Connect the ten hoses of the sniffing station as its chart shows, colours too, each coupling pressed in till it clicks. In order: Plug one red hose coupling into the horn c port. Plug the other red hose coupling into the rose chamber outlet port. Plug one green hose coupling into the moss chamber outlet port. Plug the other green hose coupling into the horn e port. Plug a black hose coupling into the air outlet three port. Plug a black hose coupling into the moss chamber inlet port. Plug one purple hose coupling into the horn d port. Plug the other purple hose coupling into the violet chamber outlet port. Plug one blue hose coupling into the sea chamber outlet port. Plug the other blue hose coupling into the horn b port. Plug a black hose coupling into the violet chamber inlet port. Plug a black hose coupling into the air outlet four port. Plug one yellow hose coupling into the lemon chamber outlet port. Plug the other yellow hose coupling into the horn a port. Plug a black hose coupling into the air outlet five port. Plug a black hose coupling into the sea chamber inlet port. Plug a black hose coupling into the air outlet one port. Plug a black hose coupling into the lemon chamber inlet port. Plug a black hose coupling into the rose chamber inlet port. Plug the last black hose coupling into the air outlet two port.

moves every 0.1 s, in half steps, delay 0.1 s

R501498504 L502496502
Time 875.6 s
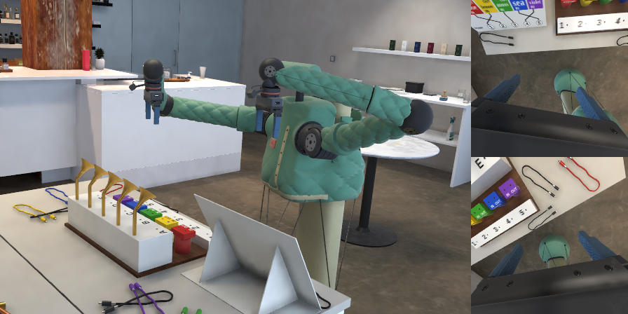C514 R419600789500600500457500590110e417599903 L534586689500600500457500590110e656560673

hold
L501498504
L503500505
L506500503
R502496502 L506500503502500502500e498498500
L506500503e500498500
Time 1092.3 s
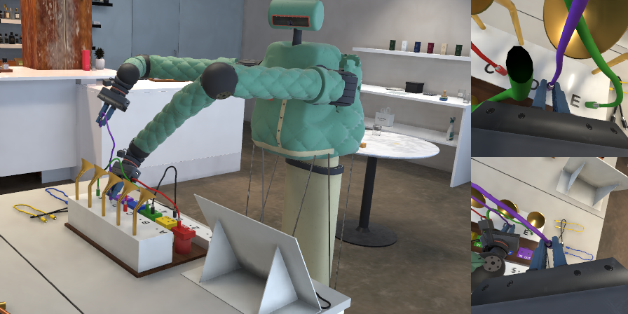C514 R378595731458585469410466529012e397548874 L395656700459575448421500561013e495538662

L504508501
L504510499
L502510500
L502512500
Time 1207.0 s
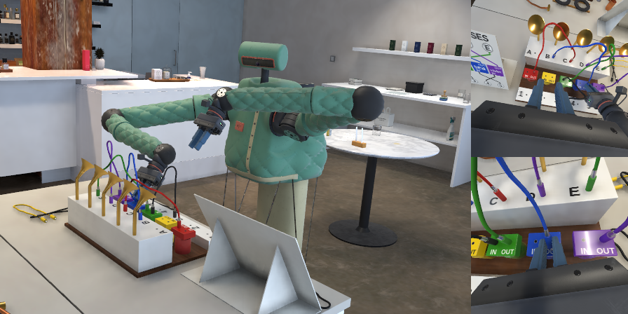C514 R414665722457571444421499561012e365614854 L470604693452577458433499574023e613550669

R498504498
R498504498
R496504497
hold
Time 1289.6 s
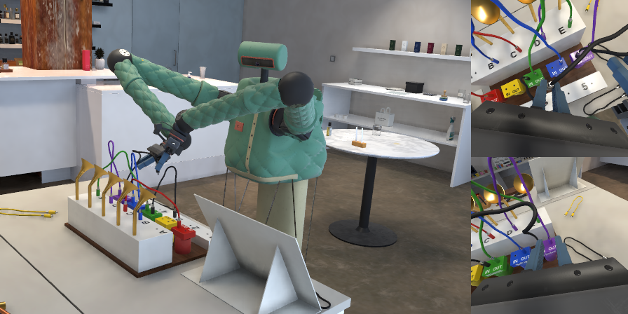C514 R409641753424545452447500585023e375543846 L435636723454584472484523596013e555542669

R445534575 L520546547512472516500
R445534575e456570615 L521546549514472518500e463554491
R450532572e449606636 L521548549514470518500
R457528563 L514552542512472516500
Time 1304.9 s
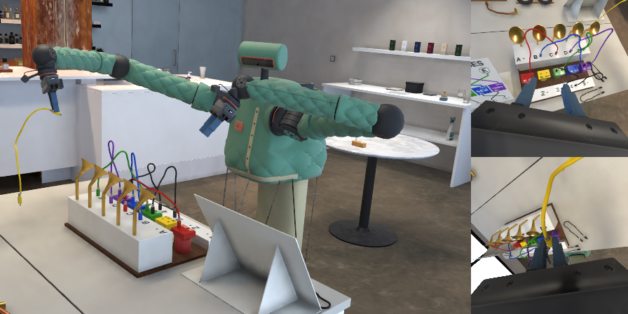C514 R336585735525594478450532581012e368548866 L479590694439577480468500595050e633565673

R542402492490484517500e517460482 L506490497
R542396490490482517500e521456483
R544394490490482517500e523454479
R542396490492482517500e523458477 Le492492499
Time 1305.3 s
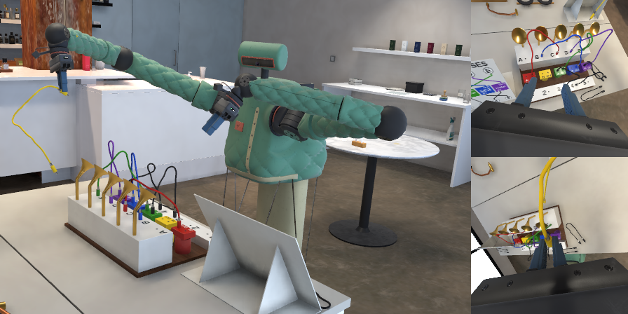C514 R345564733517595474437531571012e372539867 L481588692439577480469500595050e635566674

R542400492492484517500e522460473
R542404490491484519500e522462475
R544414490491484519500e521464477
R552420487492484517500e523464477
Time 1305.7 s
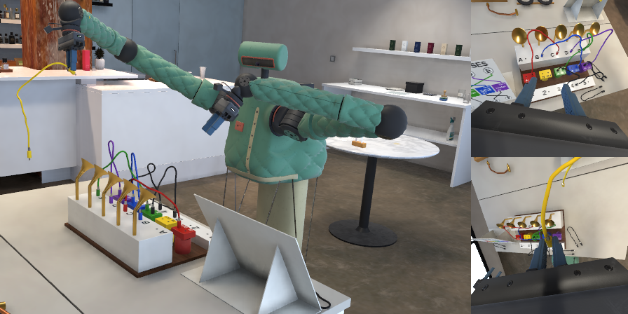C514 R353544730508595470426526562012e376529866 L481588692439577480469500595050e636565674

R556432488494484517500
R565442485494484517500
R573450482493484519500
R577464481495484520500
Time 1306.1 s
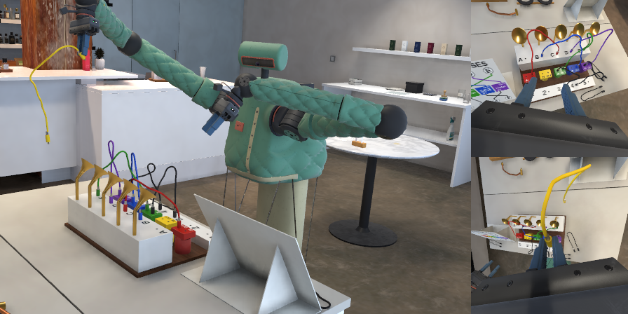C514 R365530726500594465416519551012e381522864 L481588692439577480469500595050e635565674

R584474479496484518500
R590484476496484518500e520476474
R594492477496484518500e522476475
R598496477497484520500e522478473
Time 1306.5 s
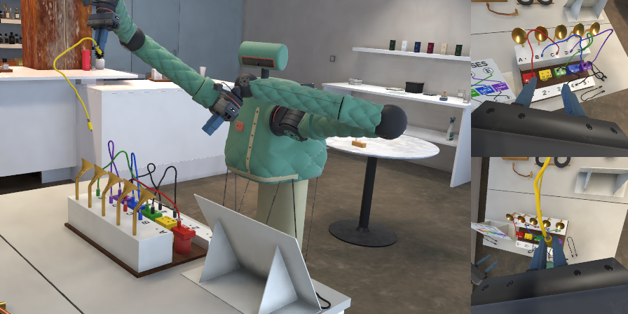C514 R382525721492592462409509541012e385516862 L481588692439577480469500595050e635565674

R596502477497484520500e521482467
R598506475497484520500e523480465
R592508478498484518500e523482465
R594514479498484518500
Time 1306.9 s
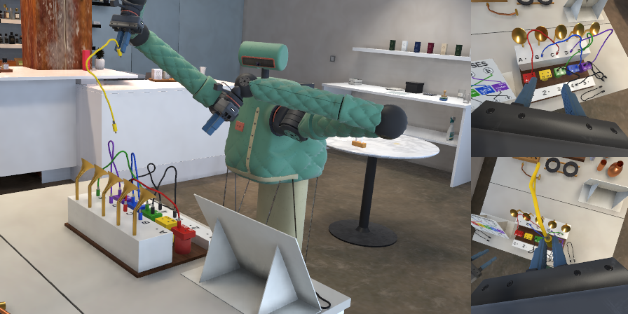C514 R402526715483590459405496530012e390510859 L481588692439577480469500595050e635565674

R594518477498486518500
R594522477499486520500
R588524478499486520500e531480452
R584526479499486518500e531482454
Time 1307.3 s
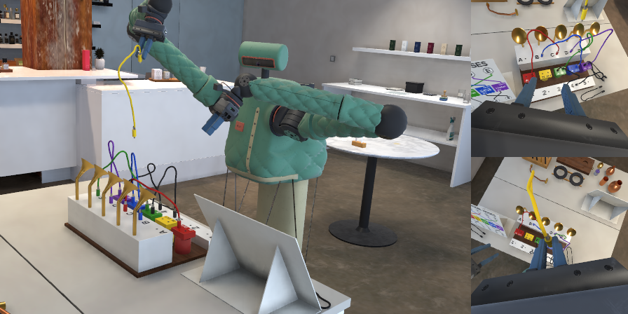C514 R421530710475586456404483520012e395506853 L481588692439577480469500595050e635565674

R575526484500488516500e528486456
R564524487500490514500
R554518489500492512500
R544514492501492510500
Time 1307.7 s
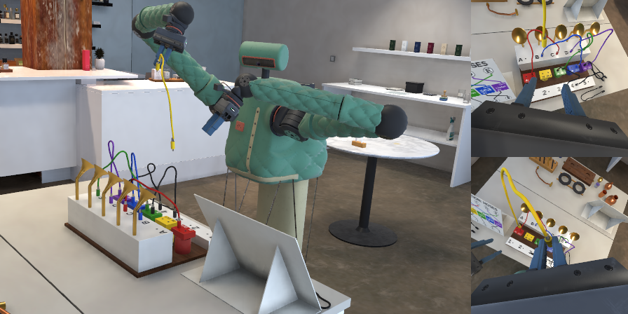C514 R437536705469583454405471512012e401501846 L481588692439577480469500595050e635564674

R533510495499494506500
R525508497499496504500
R516504500499498504500
hold
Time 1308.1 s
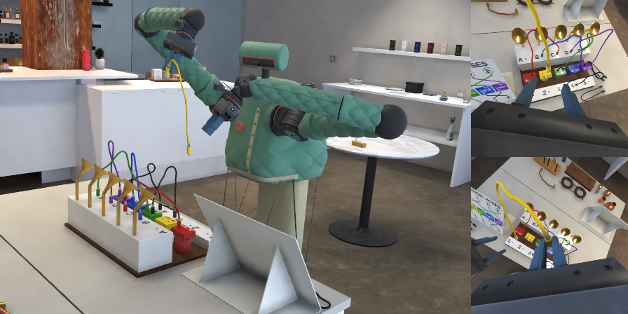C514 R445539703466581453406466508012e405500842 L481588692439577480469500595050e635564674

hold
hold
hold
hold
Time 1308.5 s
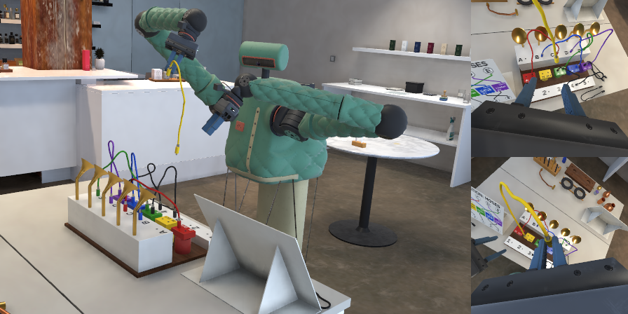C514 R445539703465581453407465507012e405499842 L481588692439577480469500595050e635564674

R499496506 L499496506
hold
R499496506 L499496506
hold
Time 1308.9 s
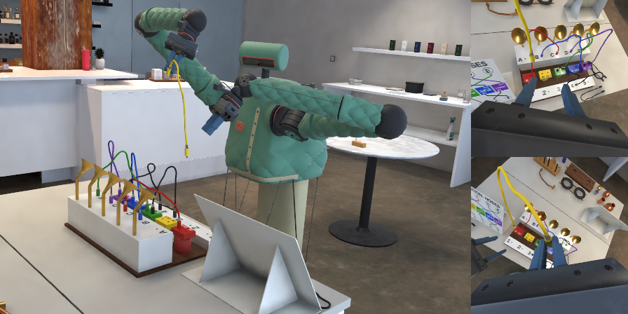C514 R445539703465581453407465507012e405499842 L481588692439577480469500595050e635564674

hold
hold
hold
hold
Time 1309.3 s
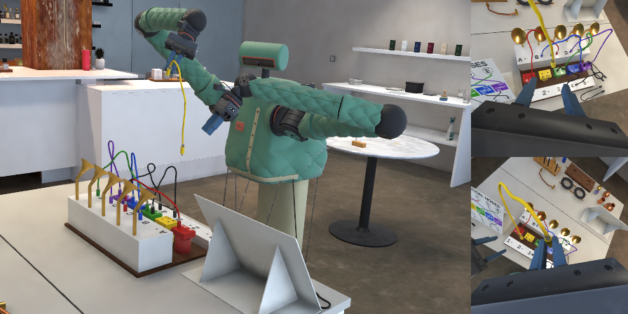C514 R445539703466581453407465507012e405499842 L481588692439577480469500595050e634564674

hold
hold
hold
hold
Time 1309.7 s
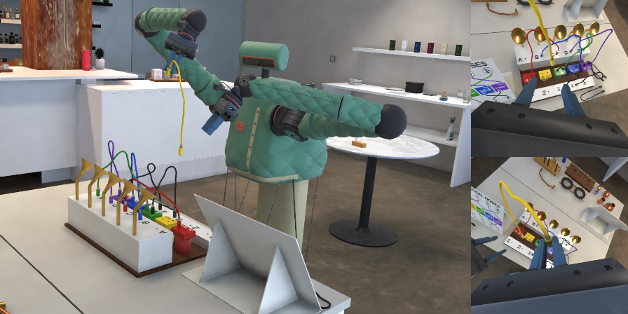C514 R445539703466581453407465507012e405499842 L481588692439577480469500595050e634564674

hold
hold
hold
hold
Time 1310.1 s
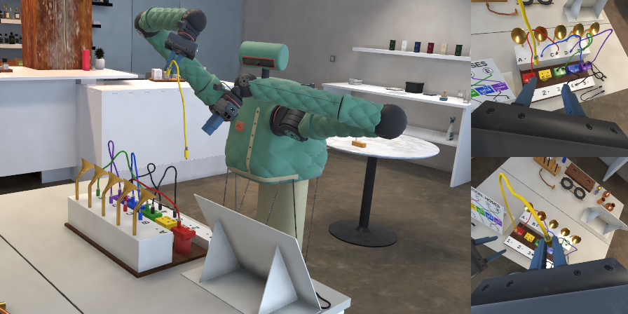C514 R445539703466581453407465507012e405499842 L480588692439577480469500595050e634564674

hold
hold
hold
hold
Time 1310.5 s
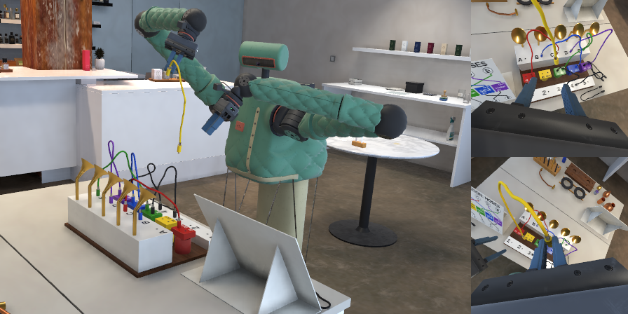C514 R445539703466581453407465507012e405499842 L481588692439577480469500595050e634564674

hold
hold
hold
hold
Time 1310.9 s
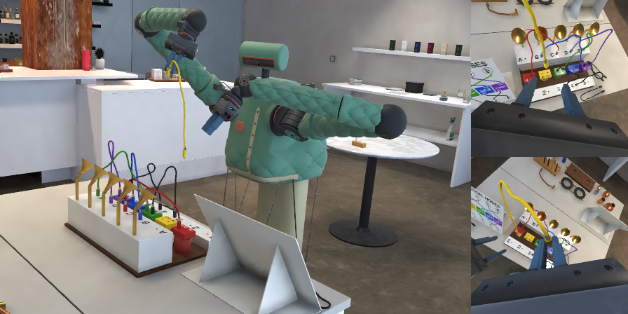C514 R445539703466581453407465507012e405499842 L481588692439577480469500595050e634564674

hold
hold
hold
hold
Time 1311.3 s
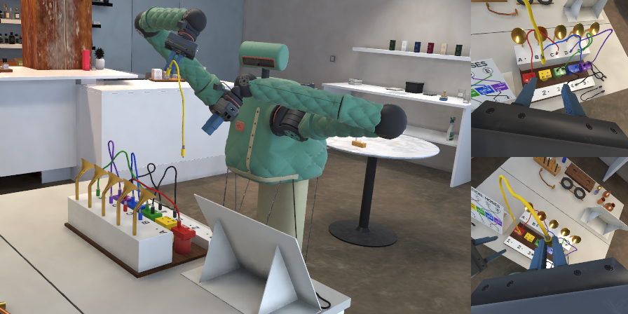C514 R445539703466581453407465507012e405499842 L481588692439577480469500595050e634564674

hold
hold
hold
hold
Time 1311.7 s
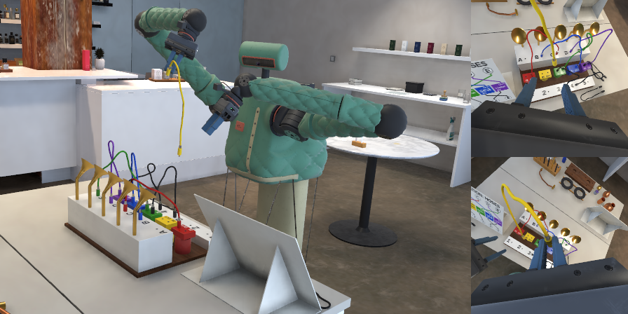C514 R445539703466581453407465507012e405499842 L481588692439577480469500595050e634564674

hold
hold
hold
hold
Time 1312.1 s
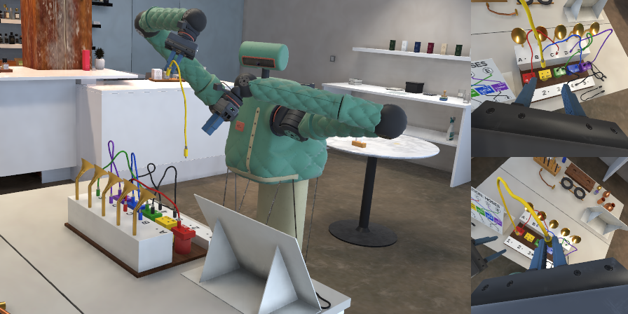C514 R445539703466581453407465507012e405499842 L481588692439577480469500595050e634564674

hold
hold
hold
hold
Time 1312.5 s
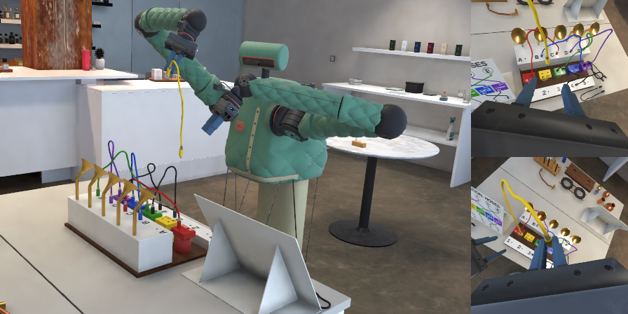C514 R445539703466581453407465507012e405499842 L481588692439577480469500595050e634564674

hold
hold
hold
hold
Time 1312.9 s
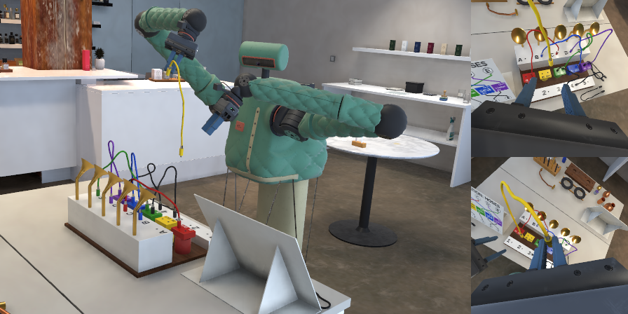C514 R445539703466581453407465507012e405499842 L481588692439577480469500595050e634564674

hold
hold
hold
hold
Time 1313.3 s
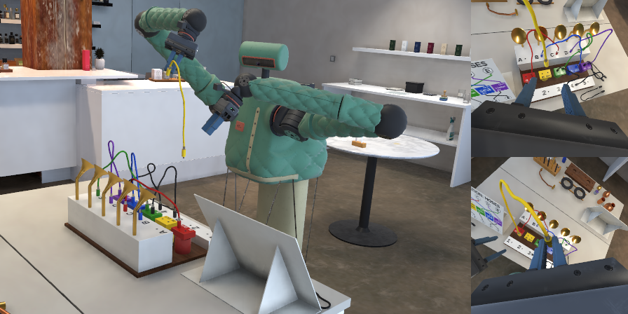C514 R445539703466581453407465507012e405499842 L481588692439577480469500595050e634564674

hold
hold
hold
hold
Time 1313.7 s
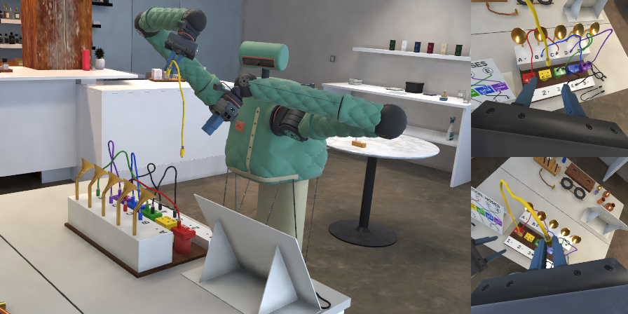C514 R445539703466581453407465507012e405499842 L481588692439577480469500595050e634564674

hold
hold
hold
hold
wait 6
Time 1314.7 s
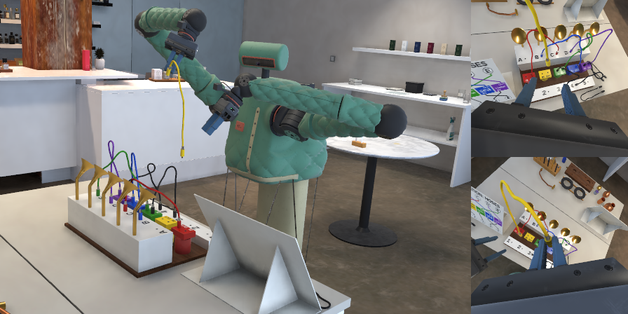C514 R445539703466581453407465507012e405499842 L481588692439577480469500595050e634564674

hold
hold
hold
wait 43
L498502502502500500500
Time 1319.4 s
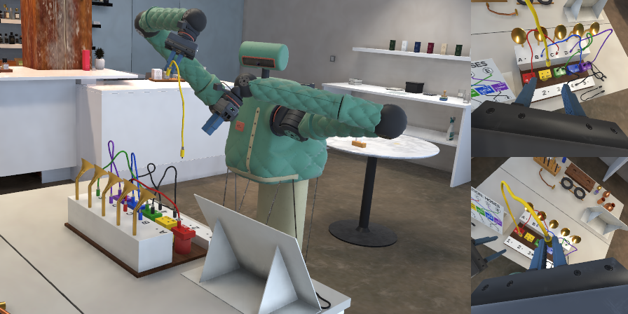C514 R445539703466581453407465507012e405499842 L481588692439577480469500595050e634564674

L492510501504502501500
L484522496508502501500
L477534491512500502500
L469546488518500502500
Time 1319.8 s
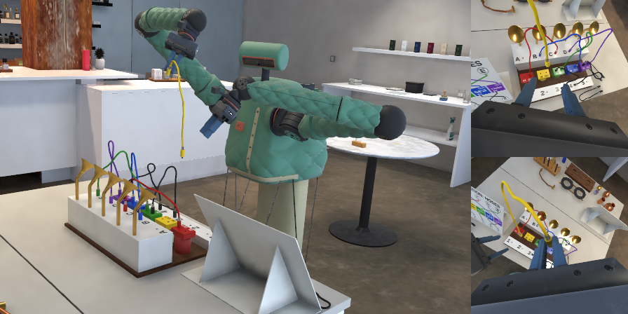C514 R445539704465581453407465507012e405499842 L478592691439577484470496595050e634565673

L465552487520502503500
L460550484520502501500
L458542484516500500500e462498485
L458528486510500501500
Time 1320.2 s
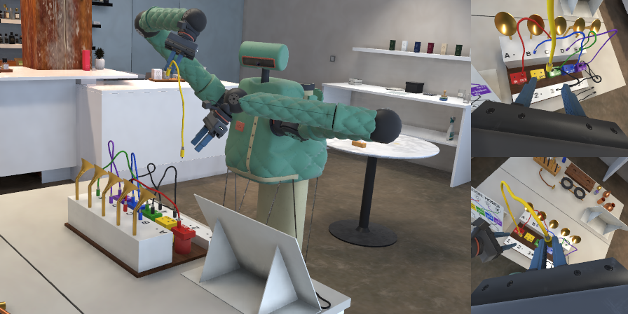C514 R445539703465581453407465507012e405499842 L471603688438578495471482594050e630568671

L461516491506500503500
L467508493
L475502494
L482498498
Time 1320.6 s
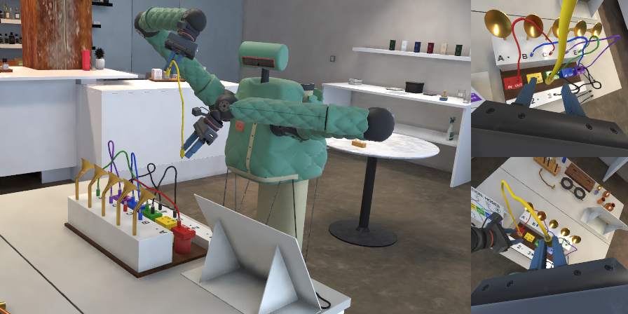C514 R445539704466581453407465507012e405499842 L463607685437578498471478593050e623566668

L488498500
L494498501
hold
hold
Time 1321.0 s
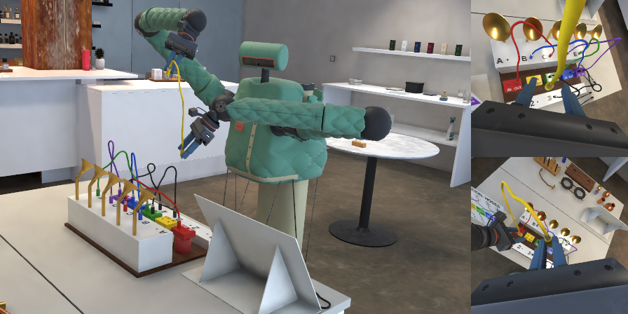C514 R445539703466581453407465507012e405499842 L461607684437578498471478593050e620566668

hold
hold
hold
hold
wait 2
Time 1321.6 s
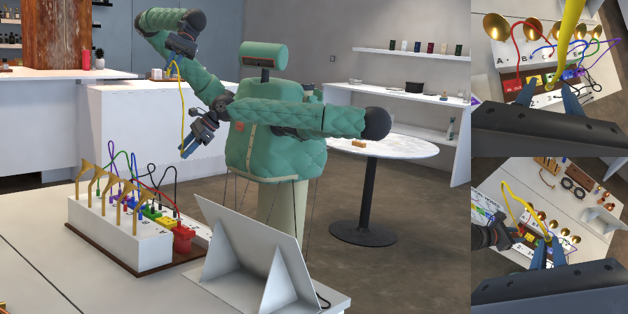C514 R445539703466581453407465507012e405499842 L461607684437578498471479593050e620566668

hold
hold
hold
hold
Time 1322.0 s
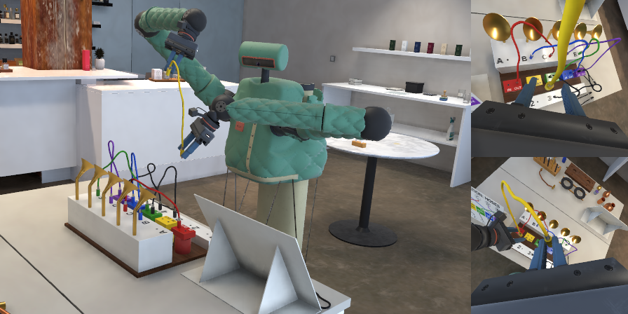C514 R445539703466581453407465507012e405499842 L461607684437578498471479593050e620566668

hold
hold
hold
hold
